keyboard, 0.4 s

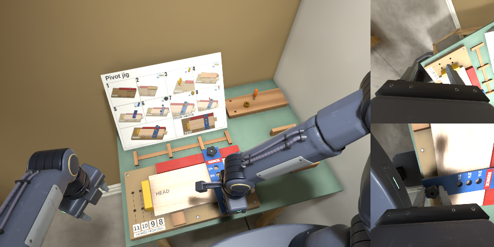R 100 730 218, 0 100 0, -14 0 99, 33. L -267 633 193, 0 100 0, 38 0 92, 73. Base. Camera 1673, -3 82 57, 100 4 0

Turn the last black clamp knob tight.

R> s1 e51 x32
